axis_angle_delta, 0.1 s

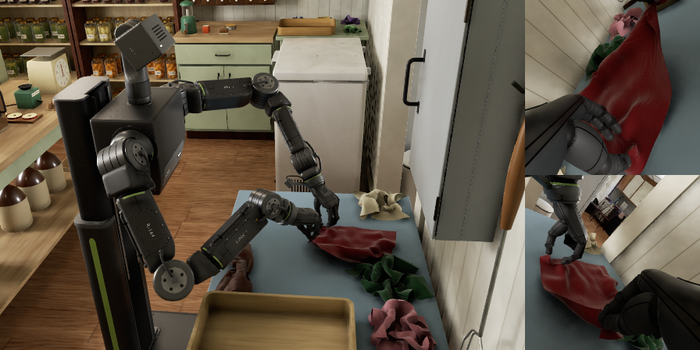R 519 -85 863, 21 13 -97, 82 52 25, 0, tips 11 36 105, 19 38 104, 3 44 106, -9 36 47, -18 35 43. L 559 95 790, 2 -2 -100, -78 63 -3, 25, tips 13 -20 105, 20 -58 105, 5 -58 105, -8 -34 56, -18 -33 50. Base. Camera 561 -1253 1675, -13 87 -47, 99 13 -3

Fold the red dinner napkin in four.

right position: 0.0 0.0 0.0; thumb: 0.3 1.7 -0.7; index: -0.1 -0.4 -0.2; middle: 0.1 -1.0 -0.5; little: 0.0 0.0 0.0
left position: -0.1 -0.1 -1.2; rotation: 0.34 0.90 -0.26 0.6; gripper: 2.4; thumb: 0.0 0.0 0.0; index: 0.0 0.0 0.0; middle: 0.0 0.0 0.0; ring: 0.0 0.0 0.0; little: 0.0 0.0 0.0
base: 0.0 0.0 0.0
